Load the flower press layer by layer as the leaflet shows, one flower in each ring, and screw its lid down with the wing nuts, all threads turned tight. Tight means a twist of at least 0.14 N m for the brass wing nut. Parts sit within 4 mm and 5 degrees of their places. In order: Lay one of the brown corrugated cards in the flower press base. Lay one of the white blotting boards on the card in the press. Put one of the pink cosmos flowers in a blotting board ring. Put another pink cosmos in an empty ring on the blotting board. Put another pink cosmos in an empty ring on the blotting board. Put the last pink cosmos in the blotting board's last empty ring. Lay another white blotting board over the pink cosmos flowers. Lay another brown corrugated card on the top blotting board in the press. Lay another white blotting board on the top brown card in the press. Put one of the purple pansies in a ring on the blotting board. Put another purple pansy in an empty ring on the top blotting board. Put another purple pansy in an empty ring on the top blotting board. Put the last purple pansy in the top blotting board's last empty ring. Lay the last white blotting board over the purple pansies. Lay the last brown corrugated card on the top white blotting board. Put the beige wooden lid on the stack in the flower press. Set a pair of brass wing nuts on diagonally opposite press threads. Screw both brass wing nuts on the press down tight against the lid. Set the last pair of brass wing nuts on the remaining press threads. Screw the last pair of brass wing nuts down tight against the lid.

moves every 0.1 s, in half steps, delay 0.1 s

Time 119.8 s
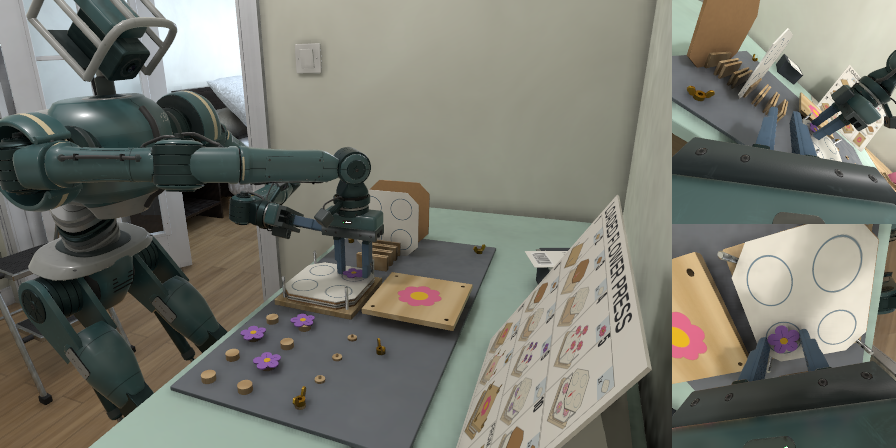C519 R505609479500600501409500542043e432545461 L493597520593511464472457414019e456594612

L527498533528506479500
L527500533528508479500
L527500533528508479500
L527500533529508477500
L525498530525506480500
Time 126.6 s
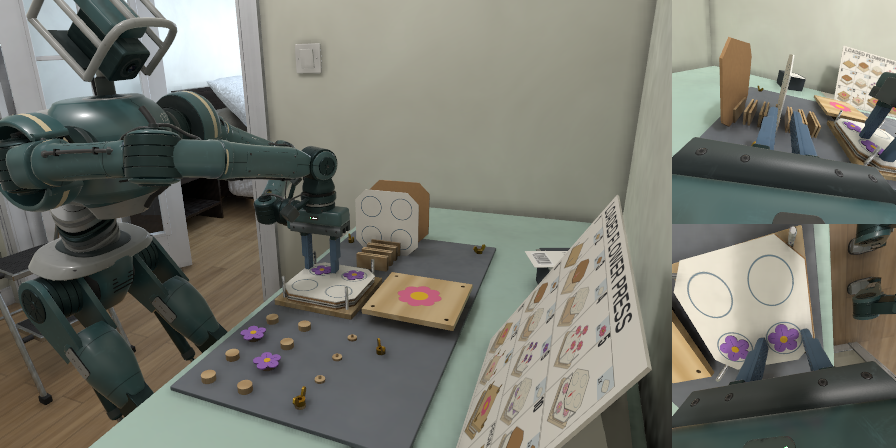C519 R489609487500600499409500541052e427539446 L503596533591500458458500409019e455579629

hold
R500498500
R500490500
R497478497
R489458480
R478444459
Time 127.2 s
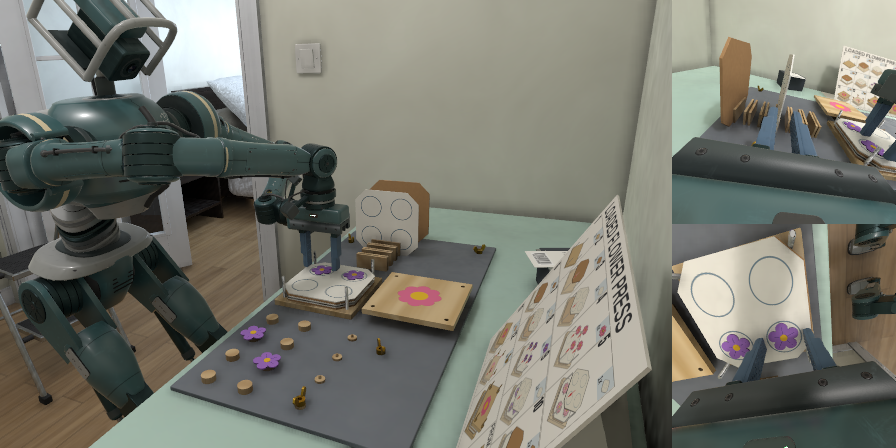C519 R488607486500600499409500541052e427538446 L503596533591500458458500409019e455579629

R465460433
R455486416
R453500409e447486428 L500500500
R452502411
R451502410
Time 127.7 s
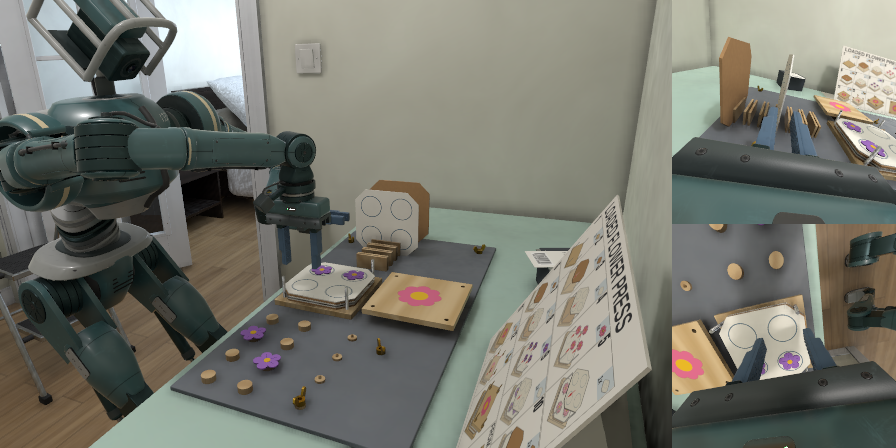C519 R479599468500600499409500541052e415532429 L503596533590500457457500410019e455579629

R451508410
R454518412
R456528417
R461538427
R467540439
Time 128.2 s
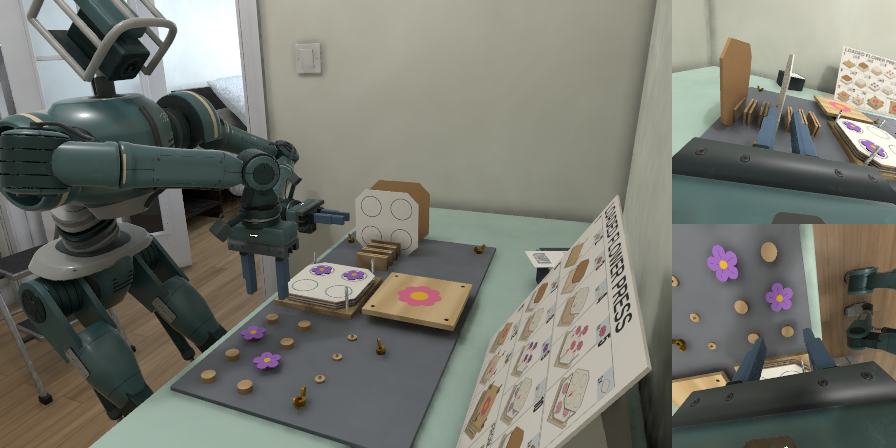C519 R466603444500600500409500541052e398533413 L503596533591500457457500409019e455579629

R480524464
hold
hold
hold
R502516501
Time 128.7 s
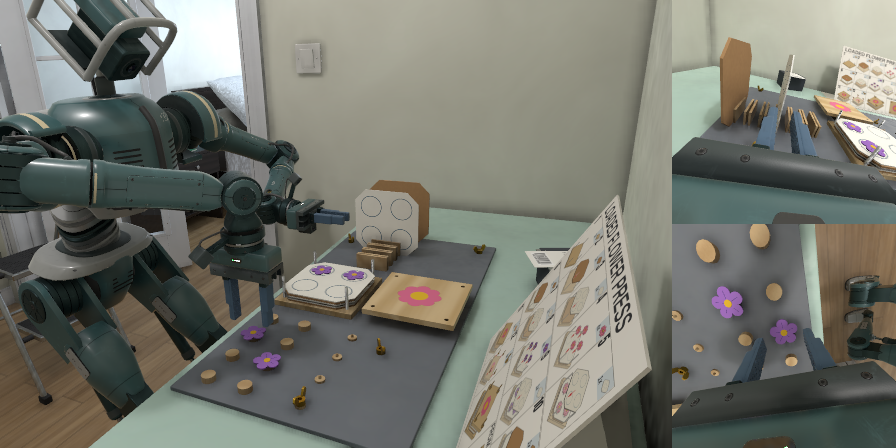C519 R461608435499600499409500541052e393536409 L503596533591500458458500409019e455579629

R502530501
R500532500
R500524500501500498500
hold
R500504500
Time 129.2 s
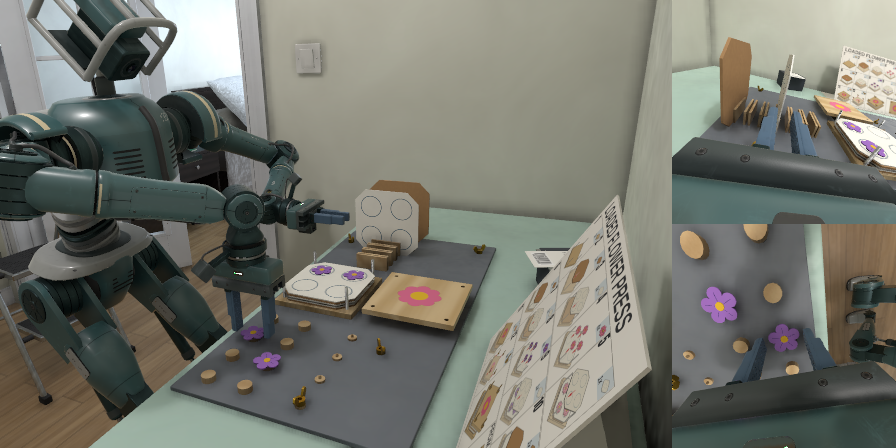C519 R461614436500600500409500541052e393539409 L503596533591500458458500409019e455579629

hold
R500500500500500500489
hold
hold
hold
R503480503e503484503
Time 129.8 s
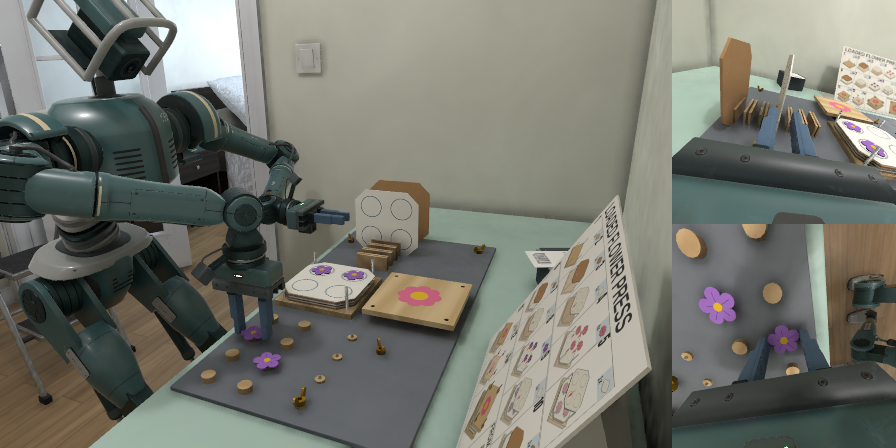C519 R461615436500600500409500541043e393539409 L503596533591500458458500409019e455579629

R510446508
R526428521
R547432537
R566452549
R580478559
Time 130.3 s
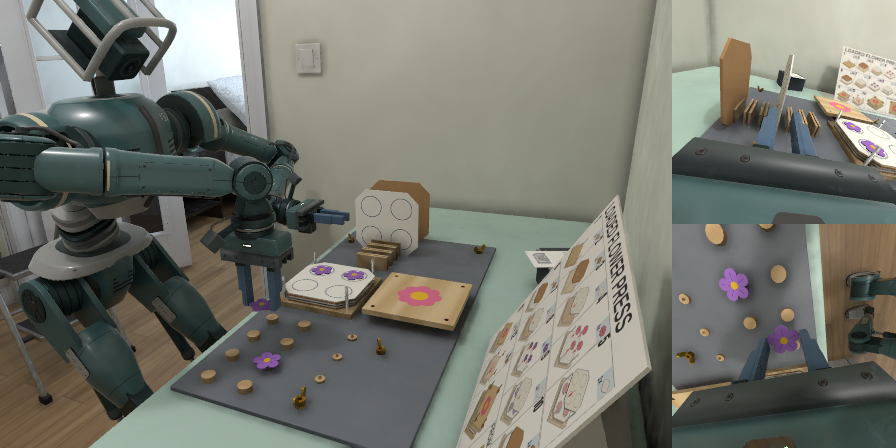C519 R467602440500600500409500541043e398533413 L503596533591500458458500409019e455579629

R584496565
R587502566
R581510561500500500500
R571524553
R553538539
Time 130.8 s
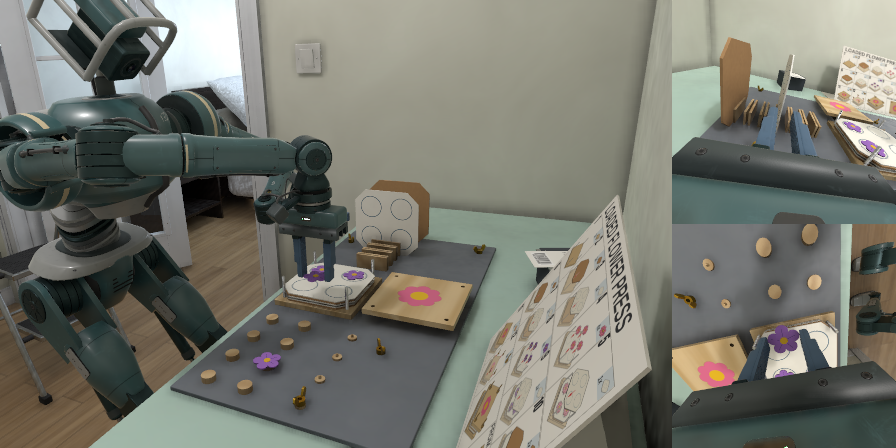C519 R489599457499600500409499541043e419535433 L503596533591500458458500409019e455579629

R530548521
R515542506
R504522500
hold
hold
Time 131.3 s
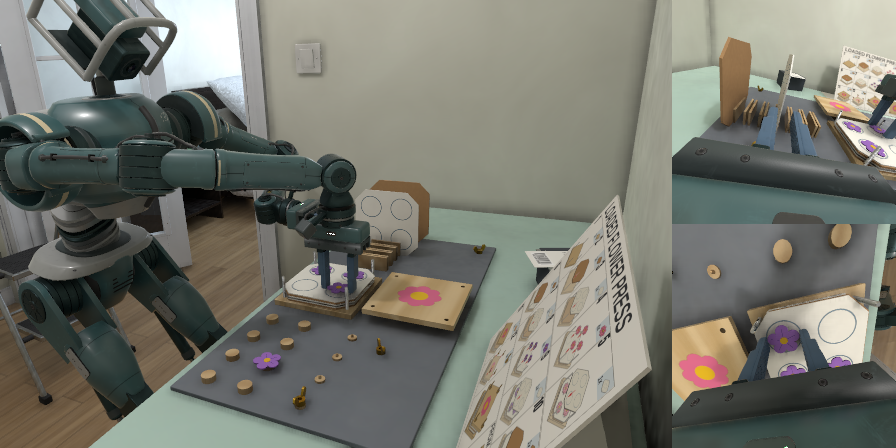C519 R497609463500600500409500541043e426542443 L503596533591500458458500409019e455579629

hold
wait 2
R502502501
R502504501
R500504500500500500509
hold
